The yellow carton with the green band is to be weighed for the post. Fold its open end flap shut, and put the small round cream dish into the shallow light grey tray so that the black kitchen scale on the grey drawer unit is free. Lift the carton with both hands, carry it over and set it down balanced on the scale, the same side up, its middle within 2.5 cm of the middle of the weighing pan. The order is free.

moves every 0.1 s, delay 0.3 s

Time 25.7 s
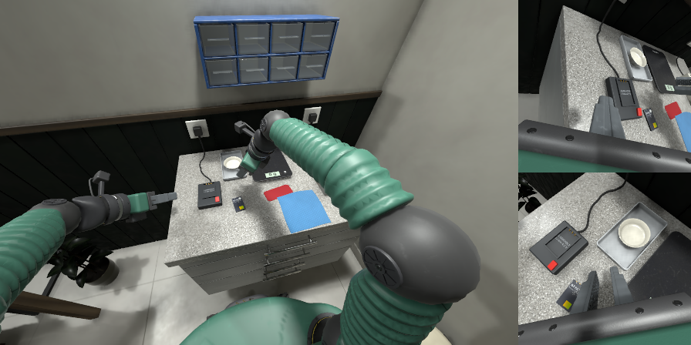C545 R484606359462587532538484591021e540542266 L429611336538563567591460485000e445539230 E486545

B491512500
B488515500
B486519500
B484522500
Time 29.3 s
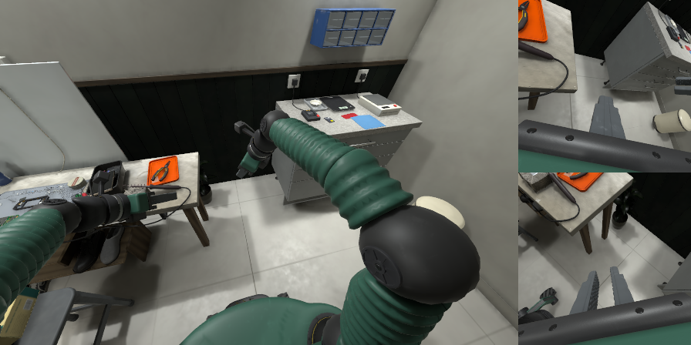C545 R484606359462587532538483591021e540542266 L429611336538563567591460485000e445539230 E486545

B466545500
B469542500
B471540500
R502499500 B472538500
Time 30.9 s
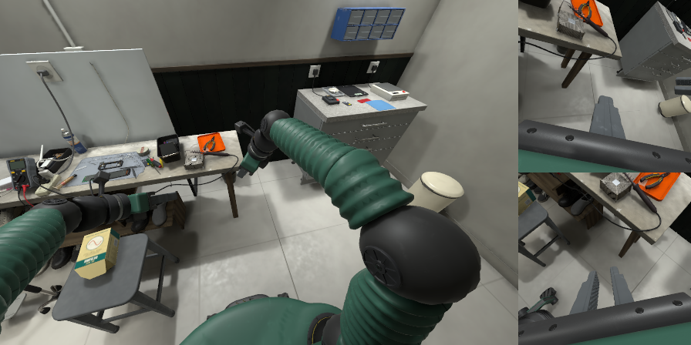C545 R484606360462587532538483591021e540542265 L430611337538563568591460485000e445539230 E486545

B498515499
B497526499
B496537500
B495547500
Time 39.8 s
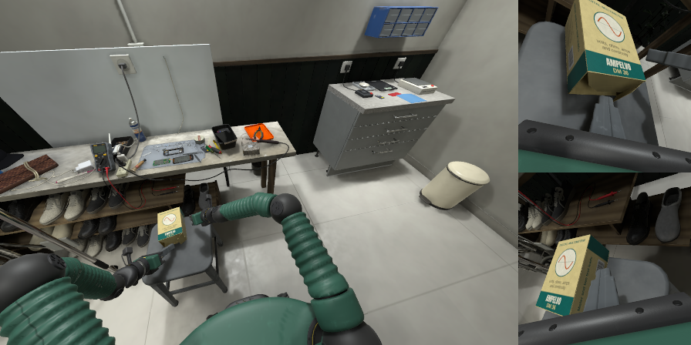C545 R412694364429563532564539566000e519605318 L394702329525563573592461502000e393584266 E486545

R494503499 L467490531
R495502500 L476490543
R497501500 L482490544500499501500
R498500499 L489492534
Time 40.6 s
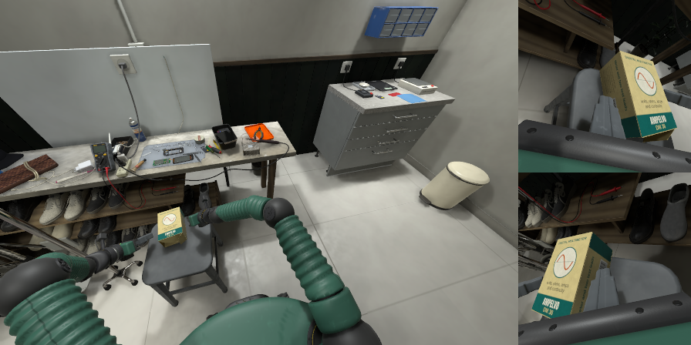C545 R408697365428563530563540567000e515608317 L368697345526564573592461502000e393592270 E486545

hold
L501498500
hold
Re502504501
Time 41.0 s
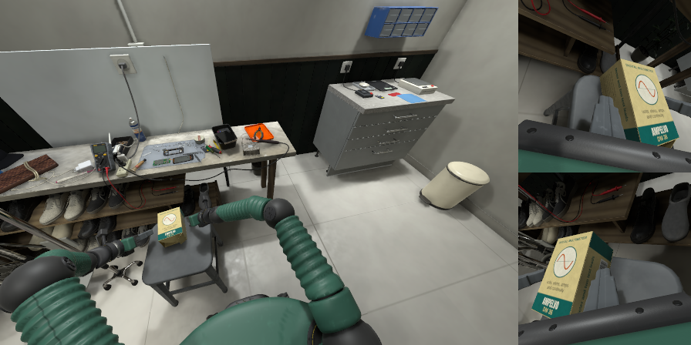C545 R408697365428563530563540567000e515609317 L368697347525563573592461502000e393592270 E486545

Re504506502
Re505508503
R501498500e508511504
Re510513504
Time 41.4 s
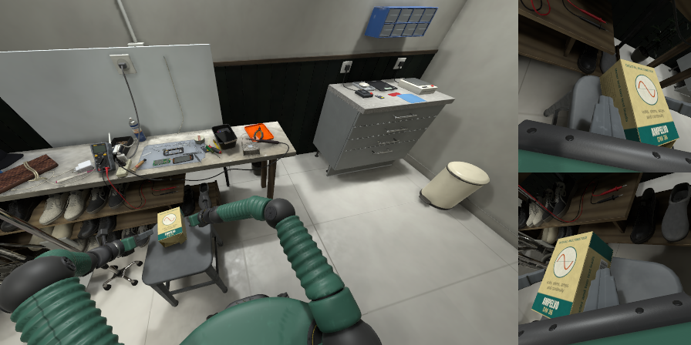C545 R408697364428563530563540567000e516610318 L368697347525563573592461502000e393592270 E486545

Re512518505
Re514523505 Le500502502
R501498499e515528504
Re513528502
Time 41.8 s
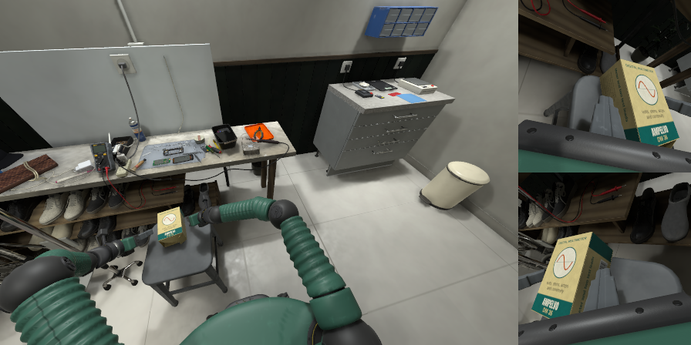C545 R408697365428563530563540567000e521615320 L368697347525563573592461502000e393592270 E486545

hold
hold
hold
hold
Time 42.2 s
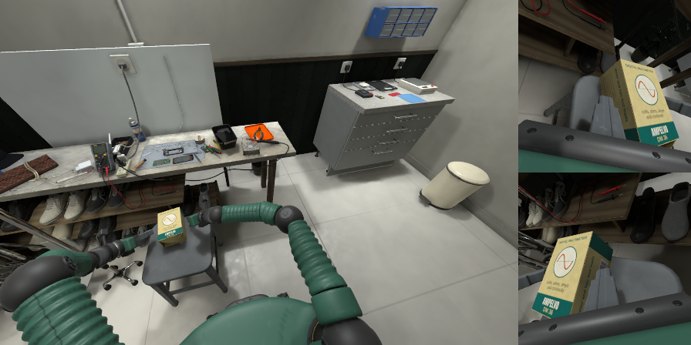C545 R408697364428563529563540567000e526625321 L368697347525563573592461502000e393593270 E486545

R499500498501501500500 L504500502
R497503497501502500500 L508503504501501500500
R494504495500503500500 L511504505501502500500
R492504494 L512504506500502500500
R492501495 L511502505
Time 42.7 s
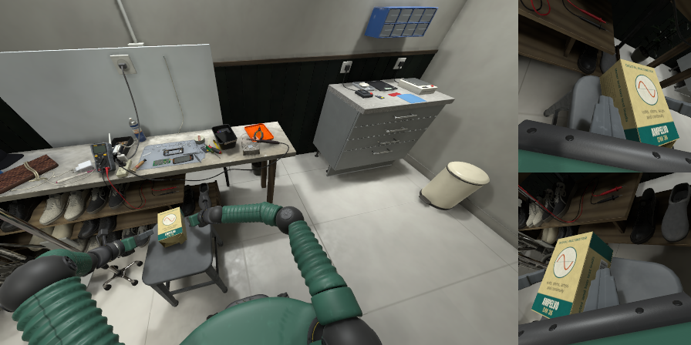C545 R407698364429563531564539567000e525626321 L369698348526563573592461502000e393593271 E486545

R494499496 L508500503
L505498501
hold
hold
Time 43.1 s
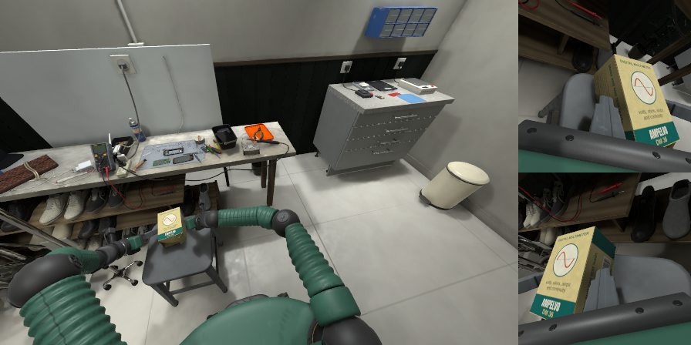C545 R404700362429563532565539565000e522628320 L374700350527563573592461500000e394594272 E486545

hold
R500499499
R498499499 L503498500
R497498498 L504498501
R497498497 L506498501
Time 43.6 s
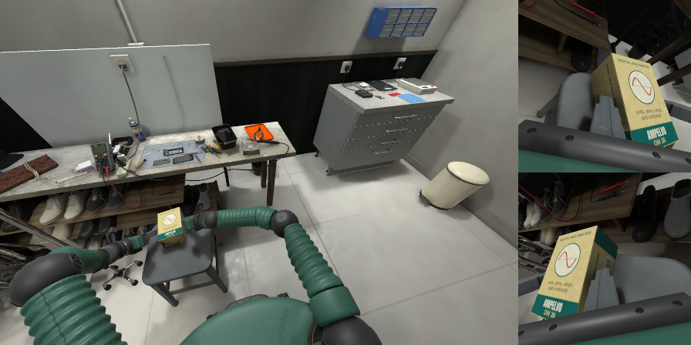C545 R403700362429563532565539565000e522628320 L374700350527563573592461500000e394594272 E486545

R497498497 L506498502
R497498497500500501500
hold
hold
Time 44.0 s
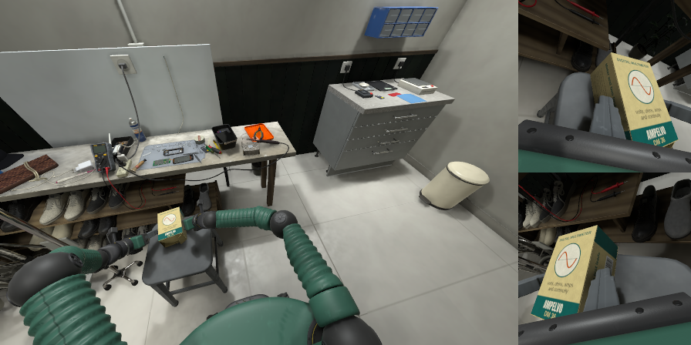C545 R403700362430563533565539565000e521628319 L374700350526563573592461501000e394593272 E486545

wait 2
R498491496 L505491501
R499482496 L506482501
R502470495500501501500 L508470502501503500500
R506461494500502501500e510480506 L512461502501504500500
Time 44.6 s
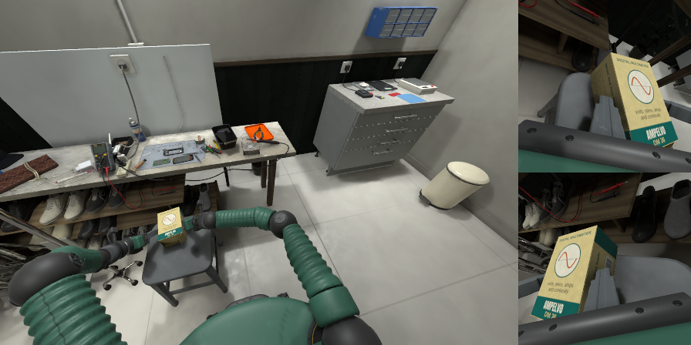C545 R403699362430563533566539565000e521628319 L375699350526563573592461501000e394592272 E486545

R513456492500504501500e517478507 L518457502500506499500
R520456490500506501500e524479507 L525456502500509499500
R528458488499509501500e527479506 L533458502500512499500e508485500
R534461486499511500500e528480504 L539462501501513499500e518479499
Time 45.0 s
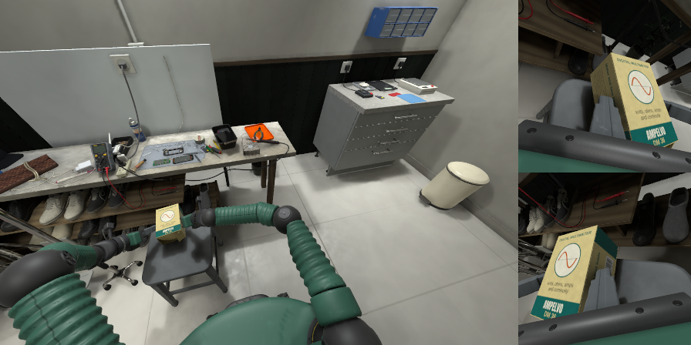C545 R406685361431563536568539562000e527619322 L378685350528563572592462497000e399581270 E486545

R537464485499512500500 L542464501501514499500
R538464485500513501500 L544463502500515499500
R539465485500513501500 L545464502500516499500
R538464485500513500500e520477497 L546464501500516499500
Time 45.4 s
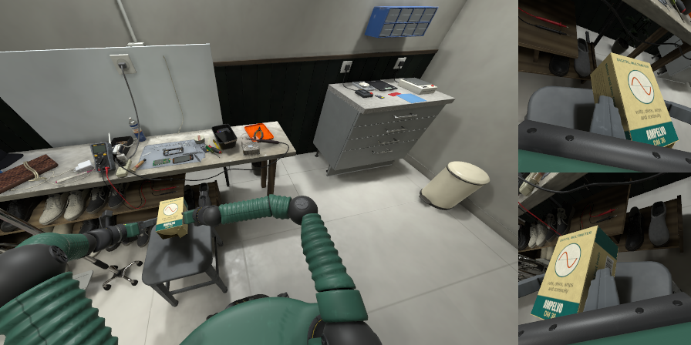C545 R421669356438563547578539550000e540610324 L390669350539563567591462482000e407571268 E486545

R538464485499513500500e518479496 L547464501500516498500
R538465485499513501500e517477494 L547464501500516498500
R538465486500513501500e515475492 L548464500501516498500
R538464486500514500500e513474491 L549463500501516498500
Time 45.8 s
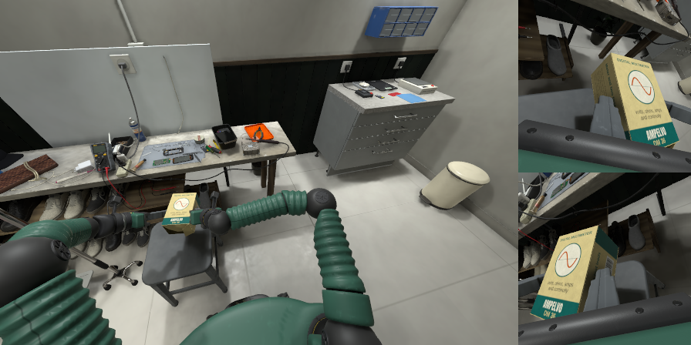C545 R438655351449563559586539533000e549601322 L407655351552564557585462465000e414563267 E486545

R538463485500514500500e512476491 L549463500500516498500
R537463486500514500500e511477490 L549463500500517499500
R537464487500514500500e511477489 L549464499500516499500
R536464487500514500500e511478488 L549464498500516498500
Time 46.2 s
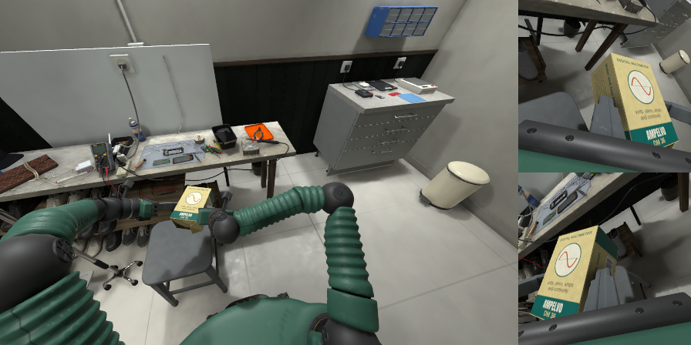C545 R452642345460563567591539517000e555589319 L422642351562563547578462450000e422558265 E486545

R536465487500514501500e510479487 L549464498500516498500
R535465488500513501500e510481487 L549465498500516498500
R535465489501513500500e511474481 L549465498500516498500
R535465489501513500500e514462469 L549465497499515498500
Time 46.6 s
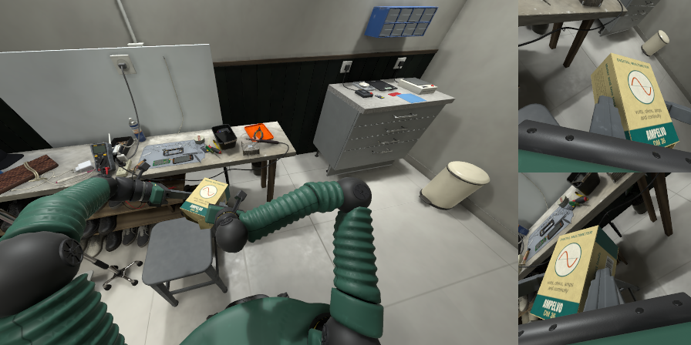C545 R470626339477563574592539496000e560580313 L442626351571564531564462433000e428555265 E486545

R533465488500514500500e515461464 L549465496499515499500
R532465488500514501500e514465463 L548465495500515499500
R531468490501513501500e513473466 L546467496500515498500
R528471492501511500500e512478468 L542470497499514498500
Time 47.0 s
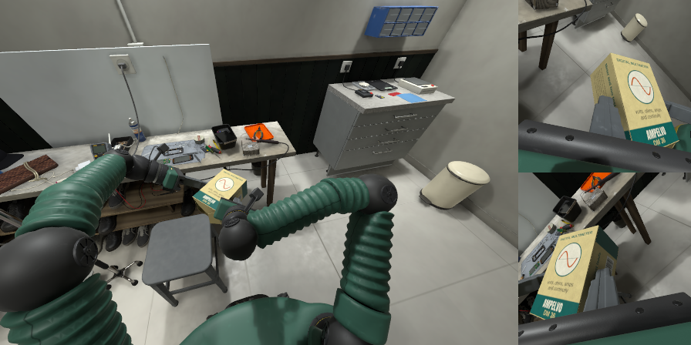C545 R484614334490563577590539480000e566566302 L458614351575563518551461423000e433555267 E486545

R520477494500508500500e508486478 L533478496499510499500
R512484497500505500500 L523485496500507499500
R505492499501503500500 L513491495
L507496496
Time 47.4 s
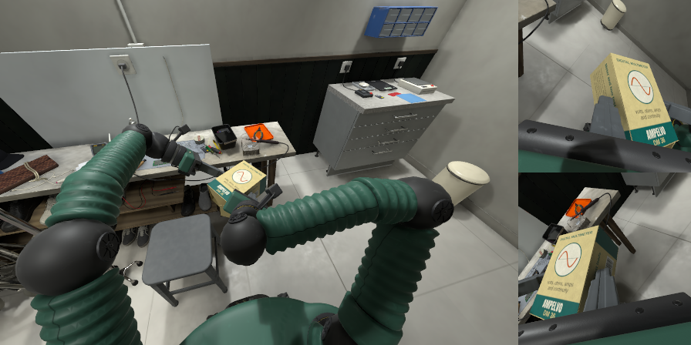C545 R497600329505563577585539463000e571557289 L476601351577564503535461415000e437557272 E486545

R498498501
hold
hold
R498498501 B499499500
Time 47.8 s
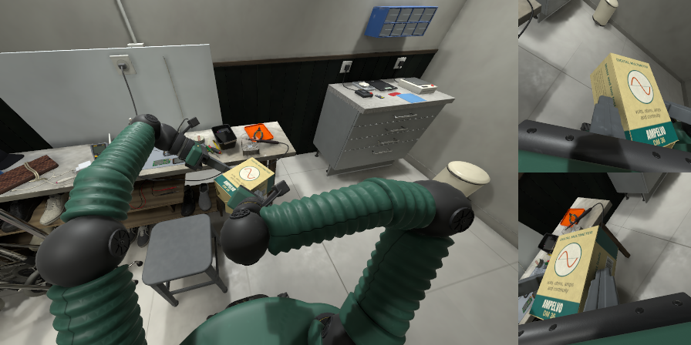C545 R499599329507563577584538461000e571556288 L478599351577564501533462414000e438558273 E486545

B497498500
B494497500
L505498496 B493496500
B492496500
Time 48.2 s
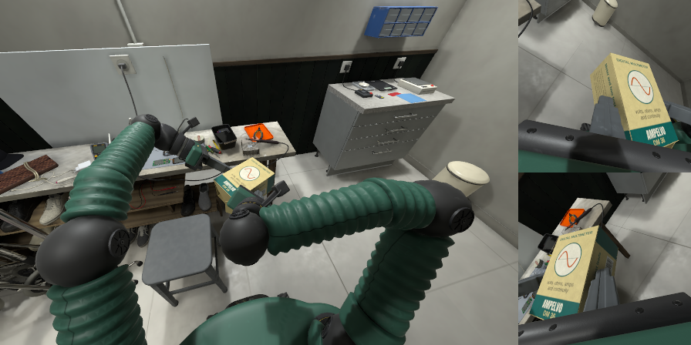C545 R499599328508563577584538461000e571556288 L478599351577563501533462414000e438558273 E486545

B493496500
B494496500
B495497500
hold
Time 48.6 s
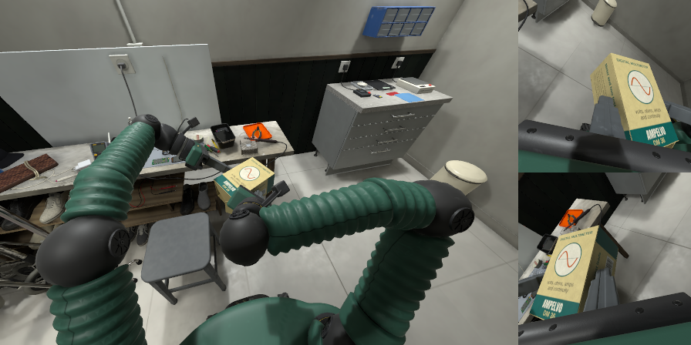C545 R499599329507563577584538461000e571556288 L478599351577564501533462414000e438558273 E486545

B500499500
B501497500
B503494500
B505491500
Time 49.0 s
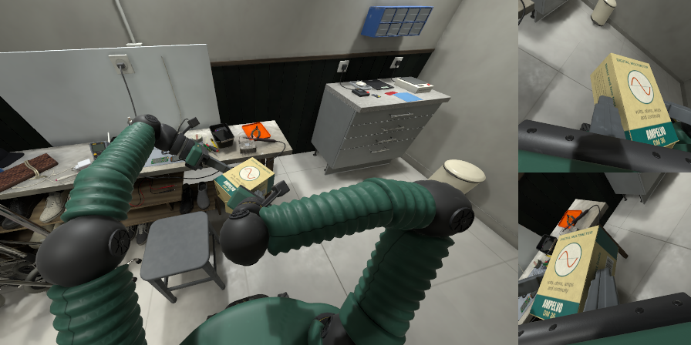C545 R499599329507563577584538461000e571556288 L478599351577564501533462414000e438558273 E486545

B507488500
B509486500
B511483500
B512480500
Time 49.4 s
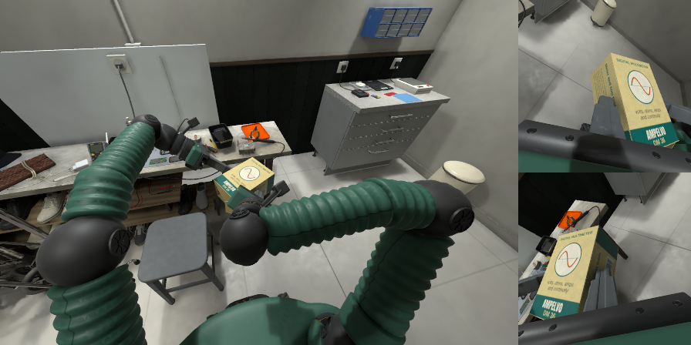C545 R499599329508563577584538461000e571556288 L478599351577563501533462414000e438558273 E486545

B513477500
B515474500
B517471500
B518469500
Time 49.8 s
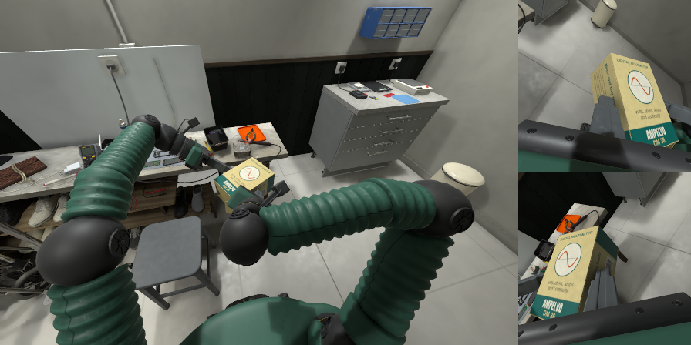C545 R499599329508563577584538461000e570556287 L478599351577563501533462414000e437558272 E486545

B519466500
B521464500
B523461500
B524459500
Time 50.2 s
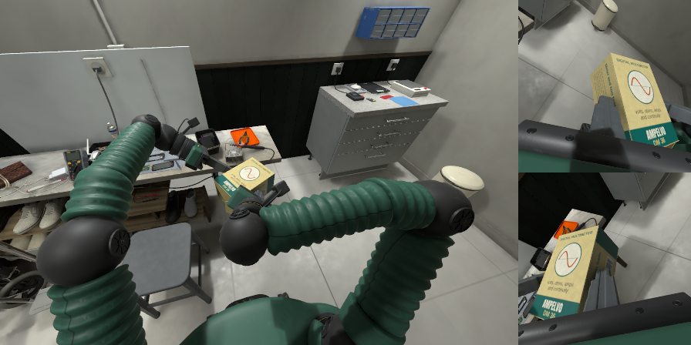C545 R499599329508563577584538461000e571556288 L478599351577563501533462414000e438558273 E486545

B525456500
B526454500
B528452500
B529451499
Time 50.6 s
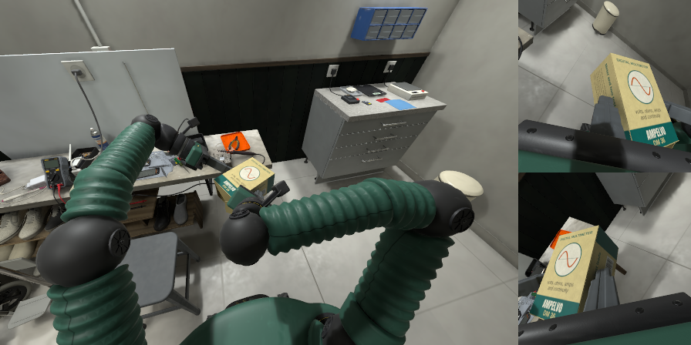C545 R499599329508563577584538461000e571556288 L478599351577563501533462414000e438558273 E486545

B530449499
B531447500
B532445500
B533443500
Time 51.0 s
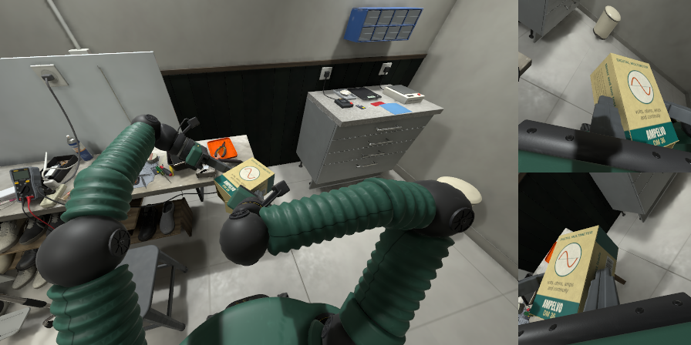C545 R499599329508563577584538461000e571556288 L478599351577563501533462414000e438558273 E486545

B534442500
B534441500
B535440500
B536438500
